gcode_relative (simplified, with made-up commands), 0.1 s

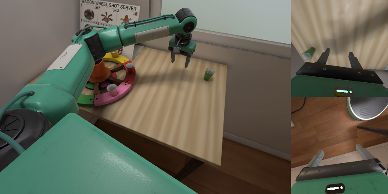R 337 -470 968, 0 0 -100, 0 100 0, 110. L 696 189 902, 17 -3 -98, 7 100 -2, 64. Base. Head 32 50. Camera 119 39 1316, 54 33 -77, 52 -85 0

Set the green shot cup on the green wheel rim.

T2 G91 G1 X11.8 Y-22.6 Z-2.7 A0.2 B1.6 C0.4 S64.4
